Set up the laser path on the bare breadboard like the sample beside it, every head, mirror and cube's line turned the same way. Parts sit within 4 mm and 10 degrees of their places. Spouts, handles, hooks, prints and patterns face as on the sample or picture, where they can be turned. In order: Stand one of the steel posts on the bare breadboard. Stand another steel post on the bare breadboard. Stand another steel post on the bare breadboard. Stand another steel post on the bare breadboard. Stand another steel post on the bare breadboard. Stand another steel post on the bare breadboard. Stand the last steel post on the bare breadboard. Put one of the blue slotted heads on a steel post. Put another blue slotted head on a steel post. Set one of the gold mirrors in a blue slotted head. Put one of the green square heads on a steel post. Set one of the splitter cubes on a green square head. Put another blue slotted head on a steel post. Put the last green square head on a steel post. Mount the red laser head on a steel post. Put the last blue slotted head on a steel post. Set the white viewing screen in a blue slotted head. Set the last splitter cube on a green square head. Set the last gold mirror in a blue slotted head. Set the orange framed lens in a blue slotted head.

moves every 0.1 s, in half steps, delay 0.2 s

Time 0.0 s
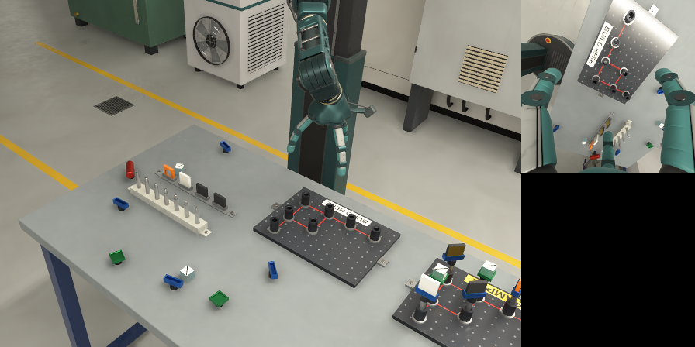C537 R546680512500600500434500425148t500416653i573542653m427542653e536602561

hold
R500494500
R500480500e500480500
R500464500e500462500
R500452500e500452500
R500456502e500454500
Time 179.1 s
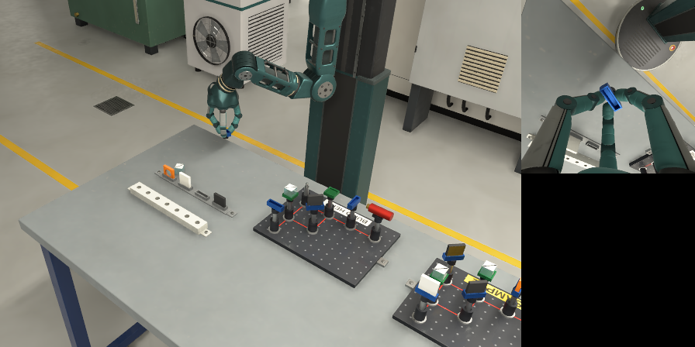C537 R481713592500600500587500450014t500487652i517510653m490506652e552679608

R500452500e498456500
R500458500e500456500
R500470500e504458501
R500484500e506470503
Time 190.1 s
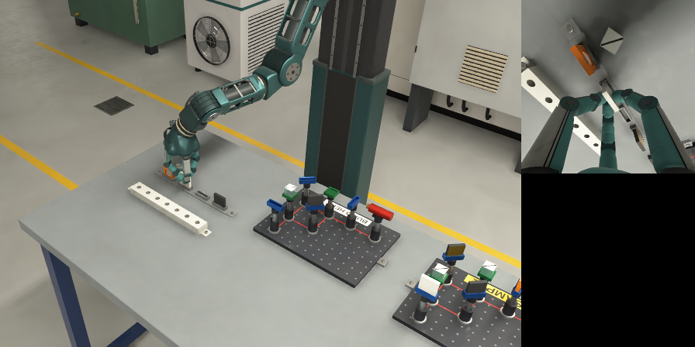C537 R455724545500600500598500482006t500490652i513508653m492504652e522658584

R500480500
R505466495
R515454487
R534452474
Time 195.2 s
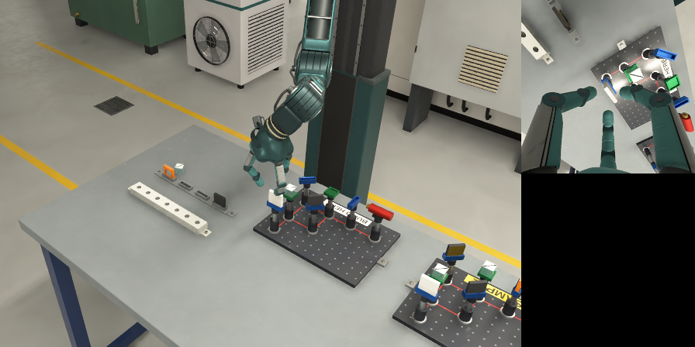C537 R512693501506599510598496481041t500471652i525515652m475514652e539648557

R425522579498500502500
R426528577497500504500
R428532578497498504500
R428532578497498504500
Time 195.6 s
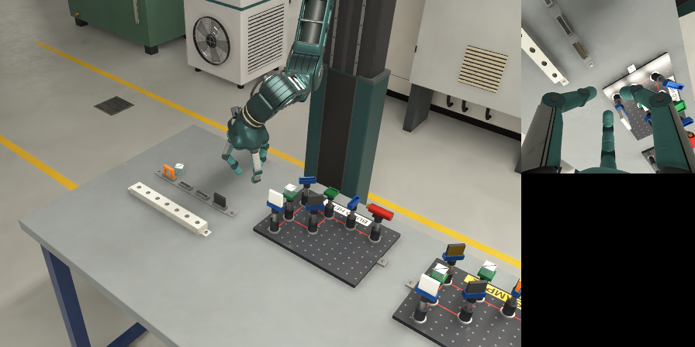C537 R497696516505600507598496481041t500471652i525515652m475514652e534655570

R428532578497500504500
R428530578497500504500
R426530577495500503500
R426532577
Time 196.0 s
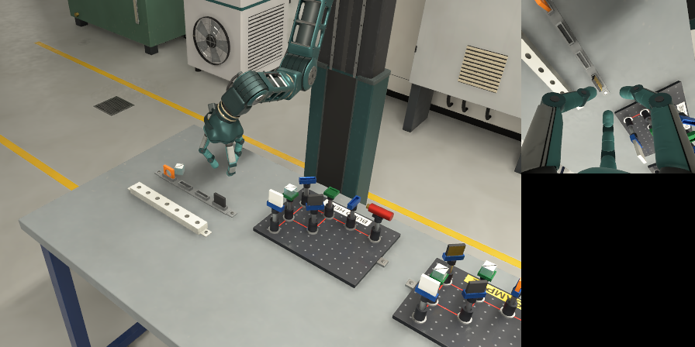C537 R481703532503600505598498482041t500471652i525515652m475514652e532660581

R426532577497500504500
R428530576497500504500
R433530572497498504500
R436528567497498504500
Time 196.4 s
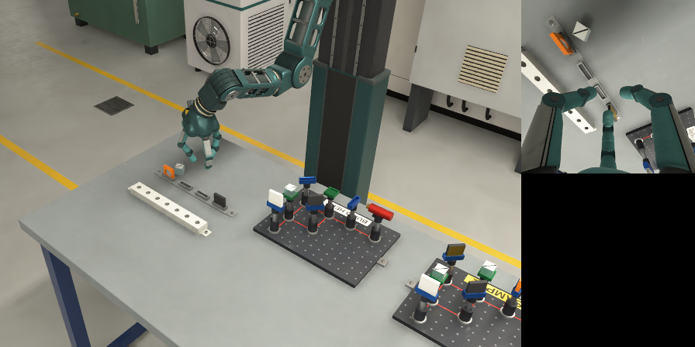C537 R465710548502600502598498482041t500471652i525515652m475514652e529661589

R446524557
R459520543
R474516528500500502500
R484512517
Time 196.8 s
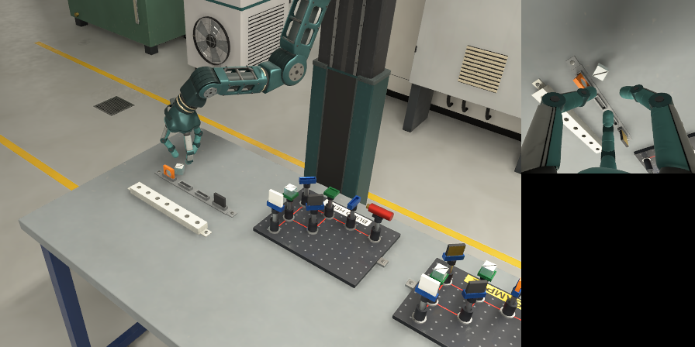C537 R453715562501600501599499483041t500471652i525515652m475514652e525661593

R493508507500500502500
R498508502
hold
hold
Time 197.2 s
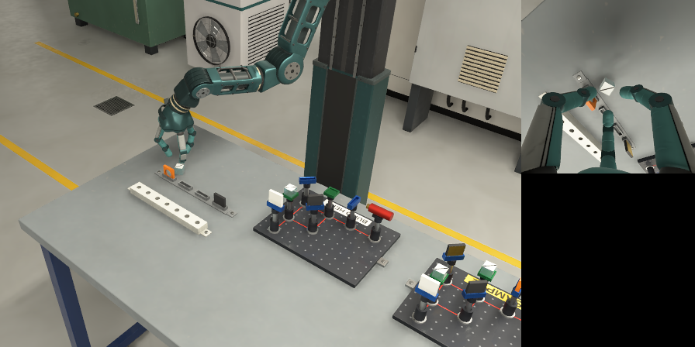C537 R449718565500600500599500483041t500471652i525515652m475514652e525661593

hold
R502512498
R502524498
R502536500
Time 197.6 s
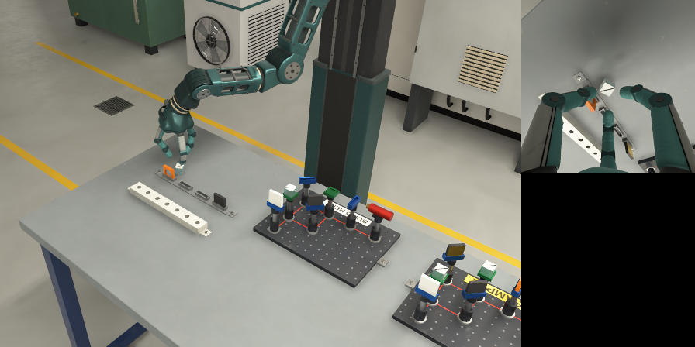C537 R449718565500600500599500483041t500471652i525515652m475514652e525661593

R500542500
R500538500
R500526500
R500512500
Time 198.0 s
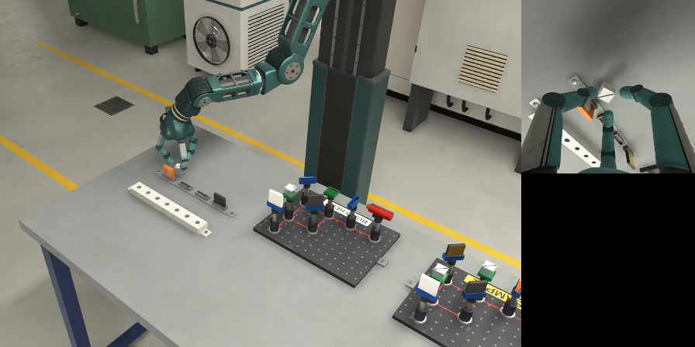C537 R450726565500600500599500483041t500471652i525515652m475514652e524661593

hold
hold
Rt500503500i498499500m502499500
Rt500505500i496498500m504498500
Rt500505500
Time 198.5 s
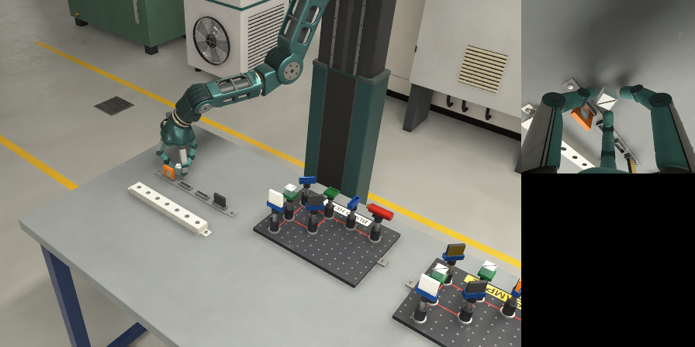C537 R450729564500600500599500483041t500471652i525515652m475514652e524660593

Rt500505500i496498500m504498500
Rt500505500i496498500m504498500
Rt500505500i496498500m504498500
Rt500505500i496498500m504498500
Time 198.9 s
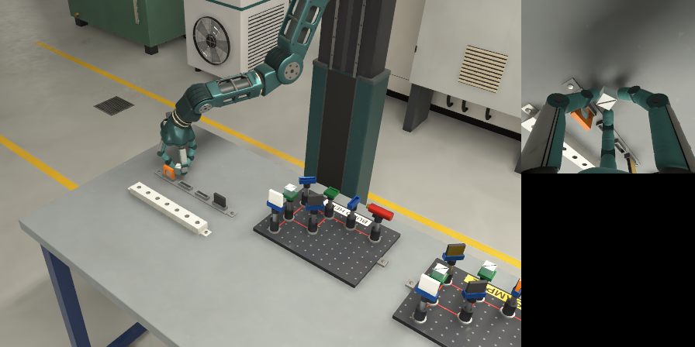C537 R450729565500600500599500483031t500478652i521512652m479512652e524660593

Rt500501500i499500500m501500500
Rt500503498i495497498m504497498
Rt500506497i491495496m509495496
R500498500
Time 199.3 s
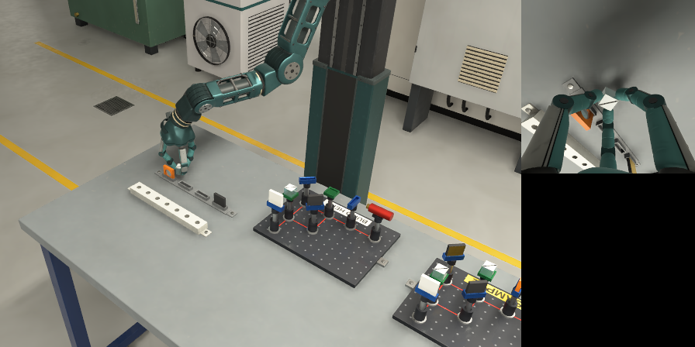C537 R450729565500600500599500483025t500481653i519511653m481511653e524660593

R500484500t500505498
R500468500
R500448500500502500500
R504436501500504500500
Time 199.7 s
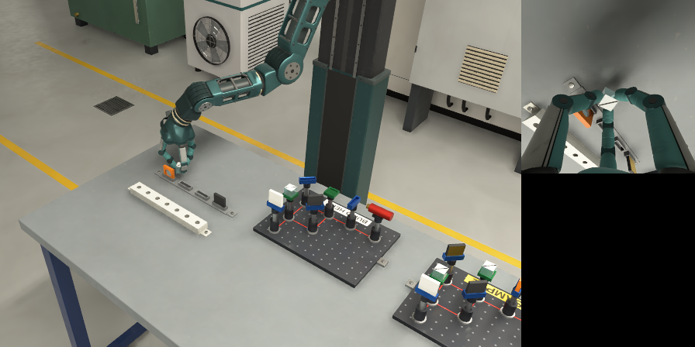C537 R450725565500600500599500483023t500482652i518511652m482510652e525661593

R510444502500510500500
R515462505500518500500
R523476507500528500500
R531484508500536500500
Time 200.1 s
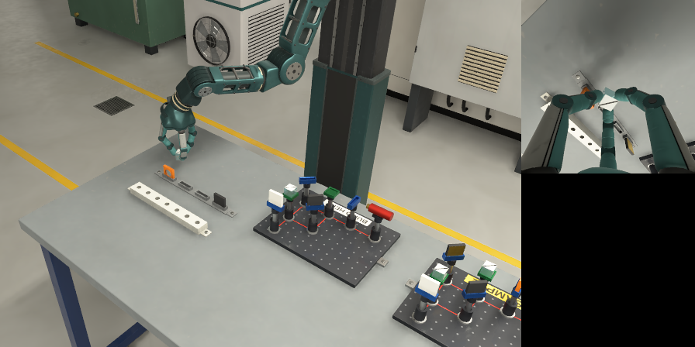C537 R452714565500600500597500476023t500482652i518511652m482510652e526661593

R535488507500540498500
R537488507500540498500
R539486508500540500500
R542486506500540500500
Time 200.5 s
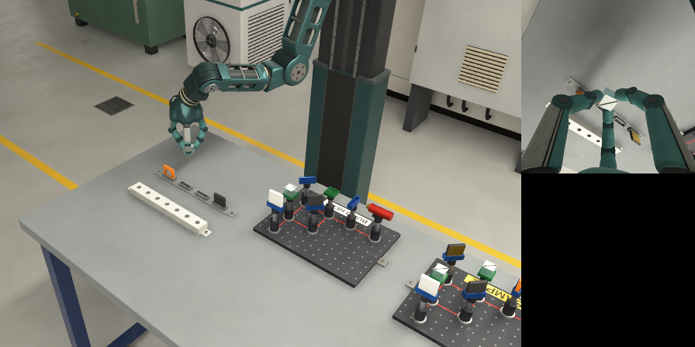C537 R459711567500600500587500450023t500482652i518511652m482510652e529662594

R542486504500540498500
R544486503500538498500
R542486502500538500500
R539486497500538502500
